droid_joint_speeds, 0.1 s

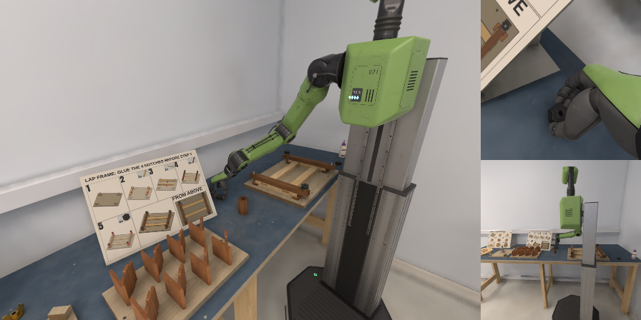R joints -12 37 92 -67 75, 376 -470 24, 0 0 -100, 45 -89 0, 30, tips 15 24 124, 24 69 125, 6 70 125, -10 41 59. Torso joints 845. Base. Camera 829 315 567, -55 -74 -37, -79 61 -3

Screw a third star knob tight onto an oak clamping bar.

[0.03, -0.07, -0.13, 0.11, -0.05, 0.84, 0.000, 0.000, 0.000, 0.000, 0.000, 0.000, 0.000, 0.000, 0.000, 0.000, 0.000, 0.000, 0.101, 0.000, 0.000, 0.00]
